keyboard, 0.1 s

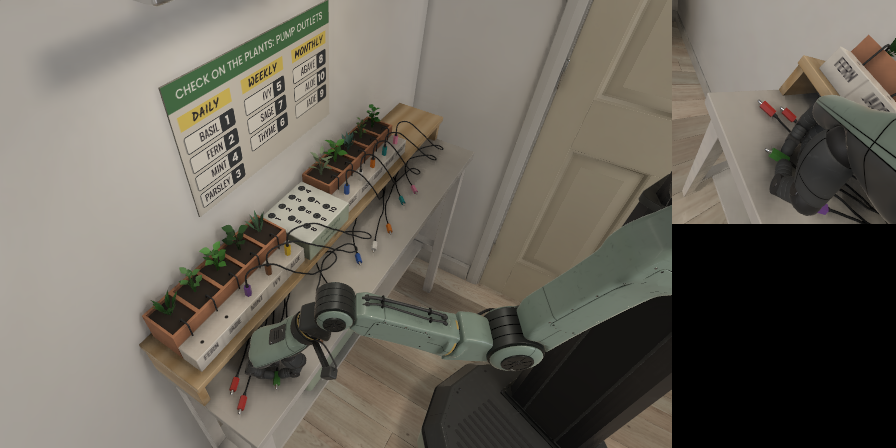R -123 882 408, -1 100 1, -100 0 -2, 0, tips 23 41 128, 25 67 130, 8 52 83, -14 49 74. Base. Camera 884, 0 72 70, 100 0 0

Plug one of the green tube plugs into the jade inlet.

> r11 i3 q1 j1 index 0 -1 0
